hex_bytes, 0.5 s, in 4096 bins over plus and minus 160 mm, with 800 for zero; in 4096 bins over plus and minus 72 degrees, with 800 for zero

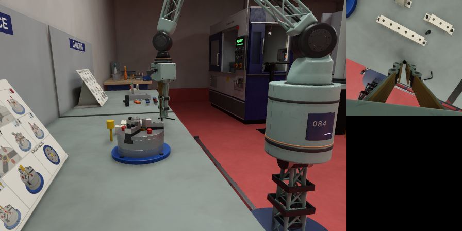R -50 243 1153, 0 100 0, -45 0 89, 12. Camera 307, 0 22 98, 100 1 0

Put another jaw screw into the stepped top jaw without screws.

A5739B5DD8007FA8CEFFF
